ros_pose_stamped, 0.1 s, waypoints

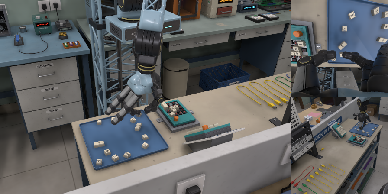R 599 -263 71, -1 -8 -100, -9 -99 8, 15, tips 0 -21 158, 30 122 159, 0 18 160, -30 124 157. Camera 1317 -691 686, -71 44 -55, 52 86 1
pose: {position: {x: 0.5993, y: -0.2631, z: 0.0713}, orientation: {x: 0.998, y: -0.044, z: -0.002, w: 0.041}}
gripper: {position: 0.0155}
thumb: {thumb_x: 0.0000, thumb_y: -0.0208, thumb_z: 0.1584}
index: {index_x: 0.0303, index_y: 0.1224, index_z: 0.1591}
middle: {middle_x: 0.0000, middle_y: 0.0179, middle_z: 0.1605}
ring: {ring_x: -0.0303, ring_y: 0.1243, ring_z: 0.1573}

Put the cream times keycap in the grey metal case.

pose: {position: {x: 0.6327, y: -0.3543, z: 0.0685}, orientation: {x: 0.999, y: -0.025, z: 0.001, w: 0.042}}
gripper: {position: 0.0162}
thumb: {thumb_x: 0.0000, thumb_y: -0.0213, thumb_z: 0.1586}
index: {index_x: 0.0303, index_y: 0.1247, index_z: 0.1575}
middle: {middle_x: 0.0000, middle_y: 0.0181, middle_z: 0.1604}
ring: {ring_x: -0.0303, ring_y: 0.1245, ring_z: 0.1576}
